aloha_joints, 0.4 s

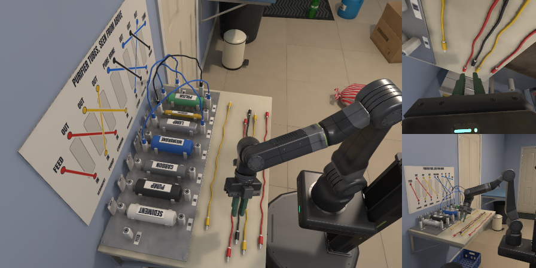R joints -22 17 89 36 61 74, 458 233 99, 4 58 -82, -91 -32 -27, 18. Torso joints 325. Base. Camera 517 608 999, 11 -60 -79, -99 -17 0
[-0.389, 0.304, 1.560, 0.635, 1.073, 1.293, 0.16, 0.325, 0.000, 0.000, 0.000]

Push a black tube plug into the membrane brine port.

[-0.401, 0.353, 1.591, 0.801, 1.027, 1.468, 0.16, 0.325, 0.000, 0.000, 0.000]
